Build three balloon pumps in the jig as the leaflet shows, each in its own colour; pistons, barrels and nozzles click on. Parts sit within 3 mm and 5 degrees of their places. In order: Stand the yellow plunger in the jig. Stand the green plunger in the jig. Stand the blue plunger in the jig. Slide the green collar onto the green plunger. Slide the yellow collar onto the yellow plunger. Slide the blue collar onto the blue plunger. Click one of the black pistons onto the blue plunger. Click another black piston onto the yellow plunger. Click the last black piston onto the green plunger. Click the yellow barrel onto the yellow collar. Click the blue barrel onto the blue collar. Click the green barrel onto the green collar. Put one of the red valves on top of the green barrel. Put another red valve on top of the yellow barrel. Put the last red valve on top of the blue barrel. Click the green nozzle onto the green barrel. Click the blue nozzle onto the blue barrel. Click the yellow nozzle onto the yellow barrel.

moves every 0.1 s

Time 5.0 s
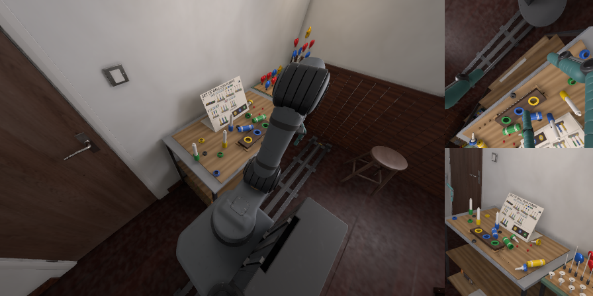C551 R568636371500600500428500430128e537542324

R500500500500500500460
R494502505500500500460
R485506513500500500460
R475510522499500500460
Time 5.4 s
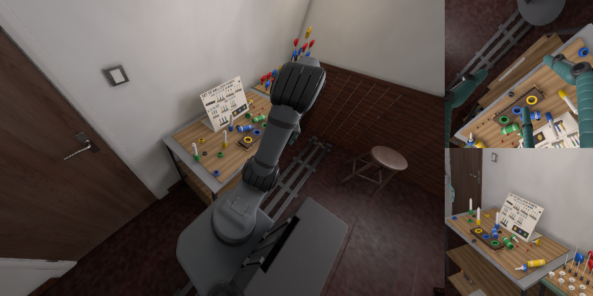C551 R563638375500600500428500430111e536542326

R467513528499500501460
R464514531499500501460
R464514531500500500460
R464514531500499500461
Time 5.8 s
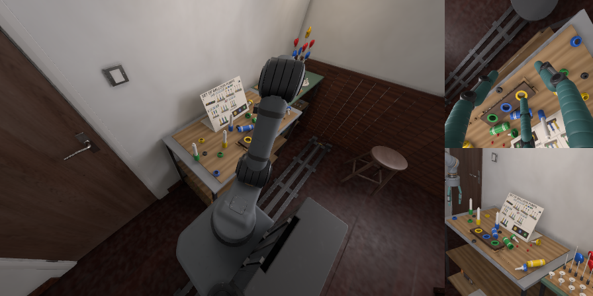C551 R548644388500600498428498430075e531544337

R463514531
R463514532
R463515531
R463515530
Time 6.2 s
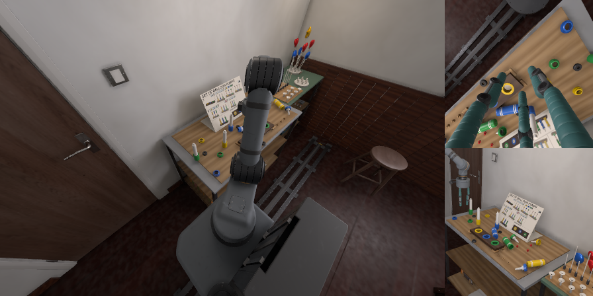C551 R532651402499600497429498430050e524548351

R463515530
R463515531
R463515531502501500500
R463514530
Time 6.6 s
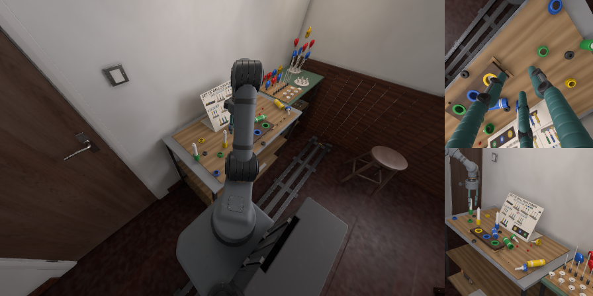C551 R515658415500600498428498430050e515554363

R464514529502500500500
R470513525
R477510519502500500500
R487505512
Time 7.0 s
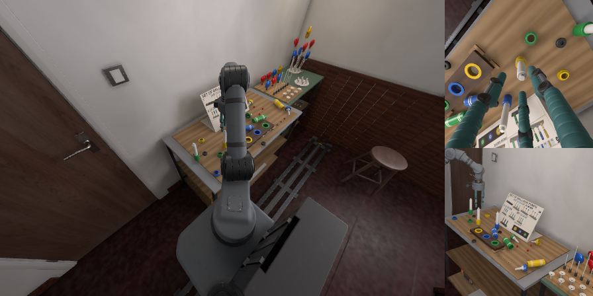C551 R503663425500600499428500430050e507561372

R495501504
R500500501
hold
hold
hold
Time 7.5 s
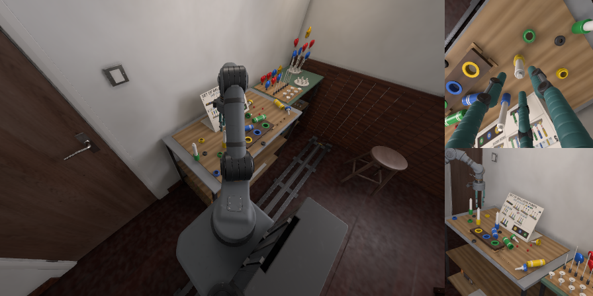C551 R503663425500600500428500430050e506562373

R501513500
R501526501
R500533501
R499533501
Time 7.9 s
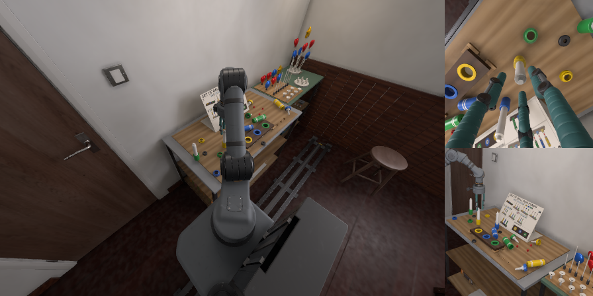C551 R503672426500600500428500430050e506566376

R500526500
R500516500
R500507500
R500502500
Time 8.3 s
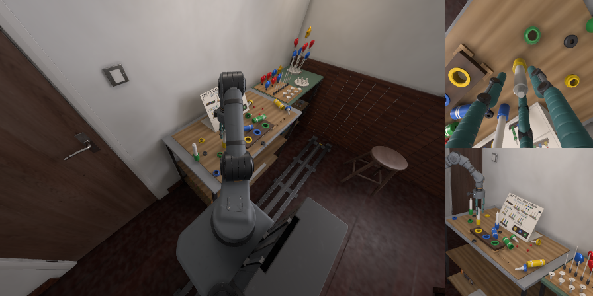C551 R503680426500600500428500431050e506569379

hold
R500500500
R500500500500500499460
R500500500500500499460
R500500500500500500460
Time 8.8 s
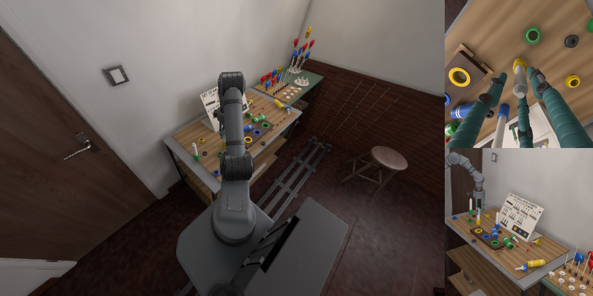C551 R503681426501600500428501430043e505569379

R500500500500500500460
R500500500500500500465
hold
hold
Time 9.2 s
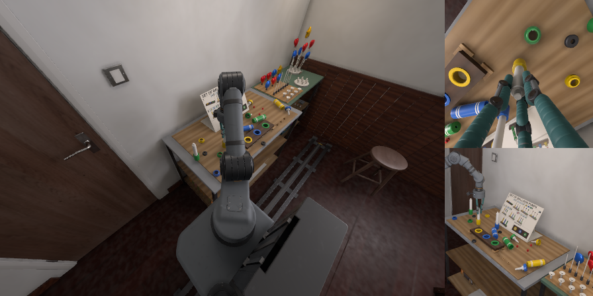C551 R503681426500600500428500430023e505569379

hold
hold
hold
hold
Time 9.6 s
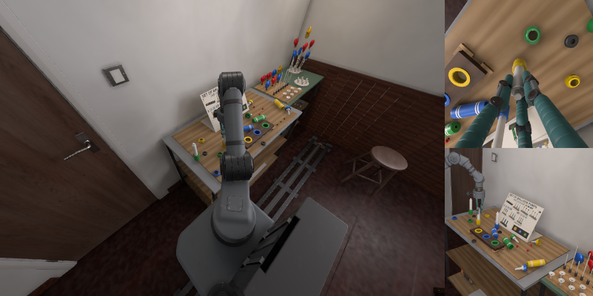C551 R503681426500600500428500430022e505569379

hold
R500487500
R502475500
R510473502
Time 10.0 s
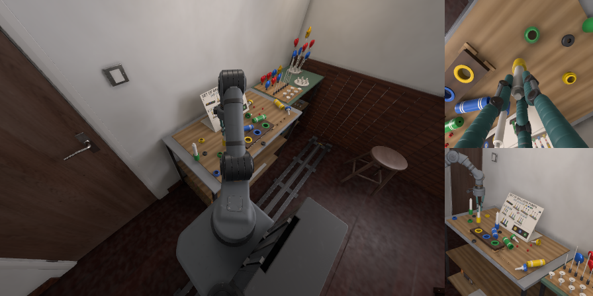C551 R503674426500600501428501430022e506567377

R521477504
R535483507
R545489509
R549494510
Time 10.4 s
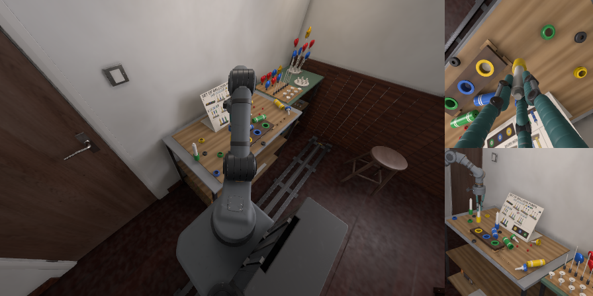C551 R519667429500600500428500430022e514565376

R549496510501500499500
R549499510
R546501509
R538502508
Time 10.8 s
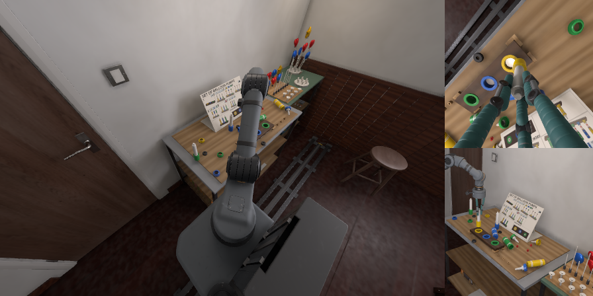C551 R540667433501600500428501430022e526570378

R527503506
R514502503501500499500
hold
hold
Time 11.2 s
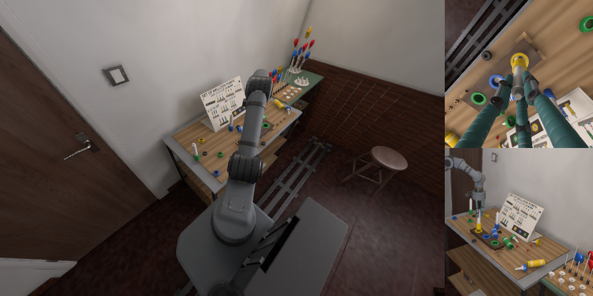C551 R545667434502600501428502430022e531573379

hold
R500509500
R500517500
R500518500
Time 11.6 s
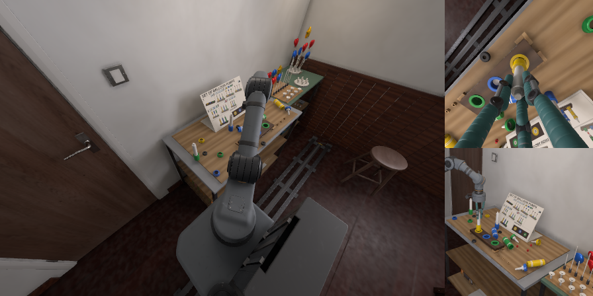C551 R545672434502600501428502430022e531574380

R499516501
R499517500
R500516500501500500516
R500510500
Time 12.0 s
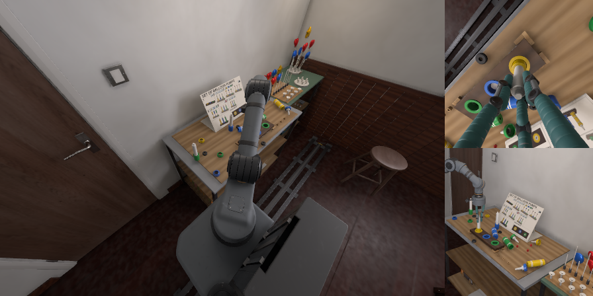C551 R545679434502600502428502430027e531577381

R500503500500500500500
hold
R500500500
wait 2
R500486500
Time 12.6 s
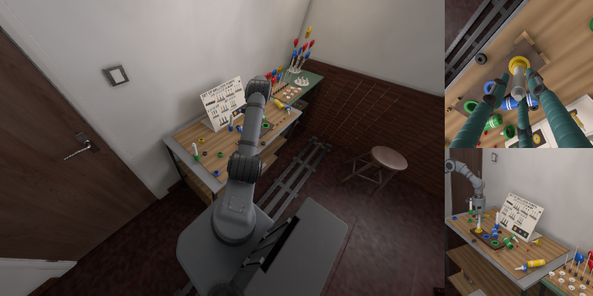C551 R545679434502600502428502430038e531578382

R500471500500500500512
R498463499
R494463496
R481470492
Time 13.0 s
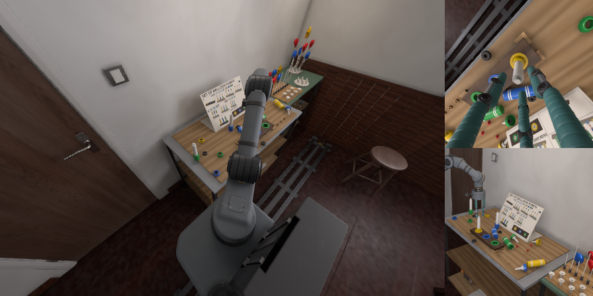C551 R544665433502600502428503431050e530571378

R468480487499500499500
R457489483
R452495480498500500500
R450499480e475486488
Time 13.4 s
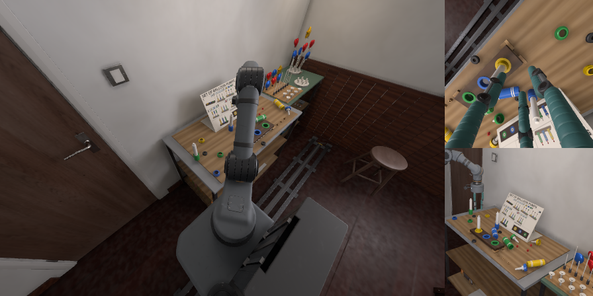C551 R527659427502600501428503430050e519561372

R450501480
R451502480
R450502480498500501500
R449502480
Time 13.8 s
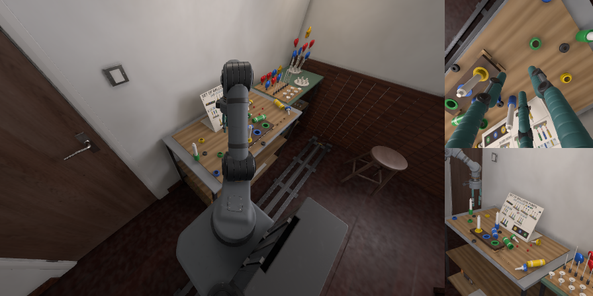C551 R505659418502600500428501430050e507556367

R450502480
R451502479
R451503479
R450503480500500501500
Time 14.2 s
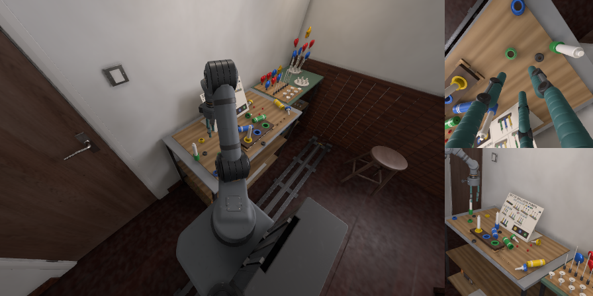C551 R483660409502600500428501430050e494554362

R450503480
R451503480
R454504481500500501500
R462504484
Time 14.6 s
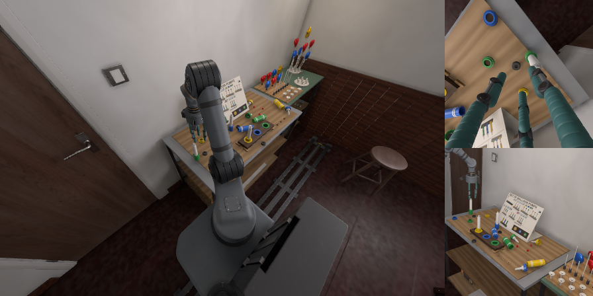C551 R462662401501600500428501431050e482553358

R473503488
R486502494
hold
hold
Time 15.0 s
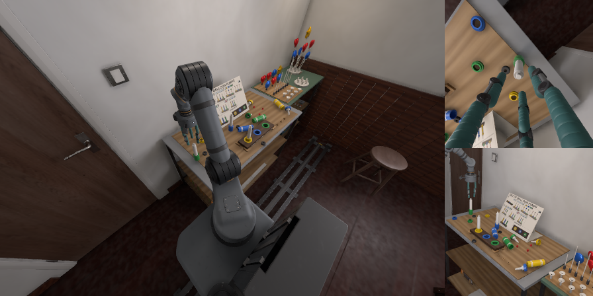C551 R454663398501600500428500431050e477553356

hold
R500513501
R500527501
R501533501
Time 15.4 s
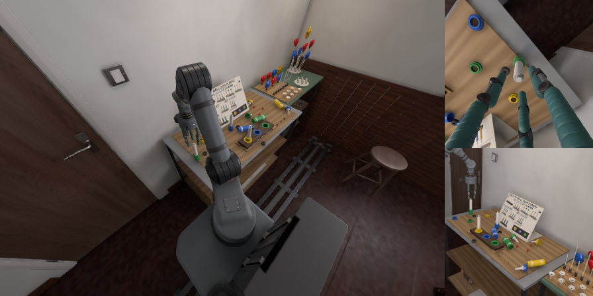C551 R454669398500600500428500431050e476555359

R500532501
R500525500
R500516500
R500508500
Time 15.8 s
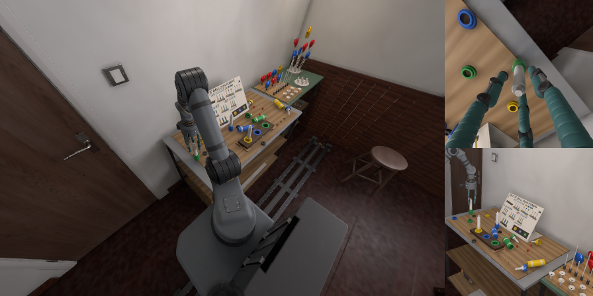C551 R454680398500600499428500431050e473561364

hold
hold
hold
R500500500501500500460
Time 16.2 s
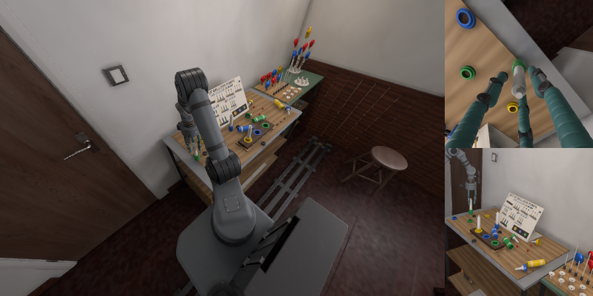C551 R454680398500600500428500431050e473561365

R500500500500500500460
R500500500500499500460
R500500500500500500460
R500500500500500500463
